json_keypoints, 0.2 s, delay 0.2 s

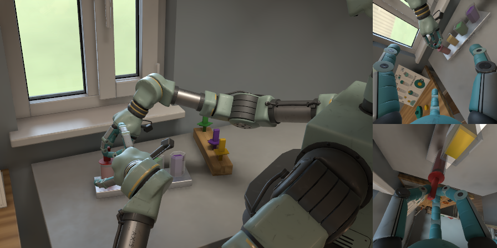R 696 44 143, 32 47 -82, -77 64 7, 4, tips 0 -16 145, 5 5 143, -4 6 145. L 497 159 256, 77 -52 -37, -64 -64 -43, 142, tips 0 82 147, 71 -41 147, -71 -41 147. Base. Camera -60 692 759, 52 -72 -46, -79 -61 6
{"right": {"points": [657.5, -12.8, 241.3, 704.8, 36.4, 141.9, 686.4, 51.7, 143.6], "thumb": [0.0, -15.6, 144.6], "index": [5.5, 5.3, 143.2], "middle": [-3.5, 5.7, 145.1]}, "left": {"points": [404.4, 221.8, 300.6, 444.6, 107.8, 220.9, 548.5, 211.0, 290.5], "thumb": [0.0, 82.0, 146.6], "index": [71.1, -41.1, 146.5], "middle": [-71.1, -41.0, 146.5]}, "base": [0.0, 0.0, 0.000]}

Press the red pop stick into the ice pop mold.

{"right": {"points": [657.0, -13.4, 242.1, 702.6, 36.8, 142.6, 687.2, 49.6, 144.0], "thumb": [0.0, -11.2, 142.1], "index": [0.0, 1.2, 139.3], "middle": [2.5, 1.2, 140.6]}, "left": {"points": [403.1, 221.6, 301.5, 443.4, 107.9, 221.5, 547.2, 210.9, 291.5]}, "base": [0.0, -0.1, 0.000]}
